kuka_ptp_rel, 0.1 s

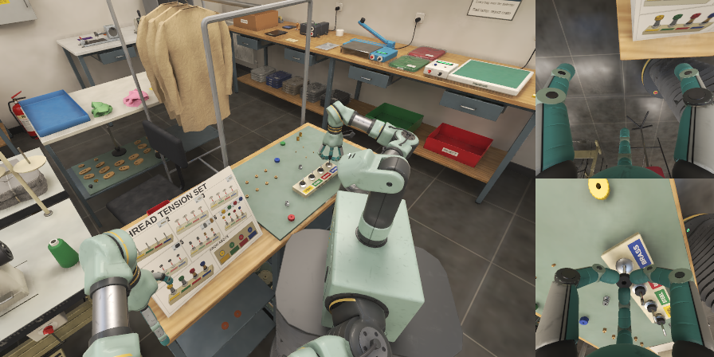R joints 96 123 -83 108 -135 127 32, 121 -641 884, 0 0 -100, 5 100 0, 17, tips 0 -17 132, 14 8 132, -14 8 132. L joints 114 39 -96 93 -112 121 -82, 505 214 1006, 0 0 -100, -9 -100 0, 142, tips 0 82 147, 71 -41 147, -71 -41 147. Torso joints 252. Base. Camera 149 420 1664, 19 -73 -66, -97 -23 -3

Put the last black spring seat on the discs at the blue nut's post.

R: GRIP(2.4)
